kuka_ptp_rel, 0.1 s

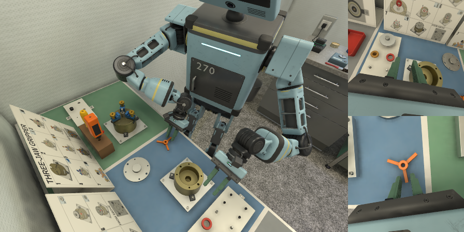R joints 84 22 -114 123 38 -86 -61, 336 -77 17, 42 -6 -90, -12 -99 0, 24. L joints 35 35 -29 119 -154 73 27, 521 206 151, 74 -21 -64, -27 -96 0, 32. Torso joints 509. Base. Camera 814 197 771, -60 -33 -73, -53 84 5

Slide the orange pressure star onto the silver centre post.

R: PTP_REL {A1 -0.01, A2 -0.02, A3 -0.02, A4 -0.06, A5 -0.01, A6 -0.01, A7 0.01}
R: GRIP(0.0)
